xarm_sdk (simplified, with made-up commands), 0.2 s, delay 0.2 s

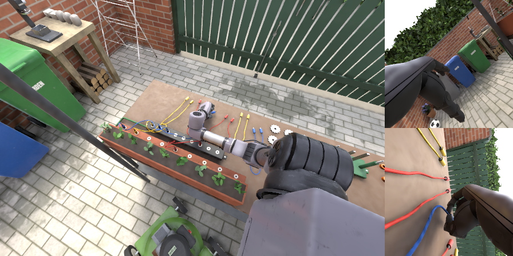R 333 -595 19, -47 -46 -75, 58 -80 13, 0, tips 15 38 108, 21 54 110, 5 44 71, -11 40 63, -27 38 57. L 416 322 138, 55 1 -83, -82 16 -54, 96, tips 15 12 123, 26 -105 124, 5 -106 125, -16 -106 122, -40 -102 103. Base. Head -63 60. Camera 190 -59 782, 23 -44 -87, -89 -45 0
right.set_servo_cartesian([333.5, -594.6, 18.8, 170.0, 40.5, 29.2])
right.set_gripper_position(0)
right.move_thumb(14.8, 37.9, 108.0)
right.move_index(21.5, 53.7, 109.5)
right.move_middle(5.0, 43.7, 71.2)
right.move_ring(-11.3, 39.9, 63.4)
right.move_little(-27.1, 37.6, 57.5)
left.set_servo_cartesian([416.0, 322.3, 138.3, -147.0, 5.7, -97.6])
left.set_gripper_position(850)
left.move_thumb(15.0, 12.0, 123.1)
left.move_index(25.9, -105.4, 124.4)
left.move_middle(5.0, -106.2, 125.3)
left.move_ring(-16.1, -106.3, 121.7)
left.move_little(-39.7, -102.0, 103.2)
base.move(0.0, 0.0, 0.0)
head.move(-63.0, 60.2)

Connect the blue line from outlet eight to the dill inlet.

right.set_servo_cartesian([373.5, -516.0, 95.0, 182.4, 25.9, 41.1])
right.move_thumb(16.8, 44.8, 105.1)
right.move_index(21.4, 46.5, 106.0)
right.move_middle(5.0, 43.7, 66.3)
right.move_ring(-11.4, 39.9, 58.5)
right.move_little(-27.1, 37.6, 54.6)
left.set_servo_cartesian([416.1, 322.0, 138.3, -147.0, 5.7, -97.6])
head.move(-62.9, 60.2)
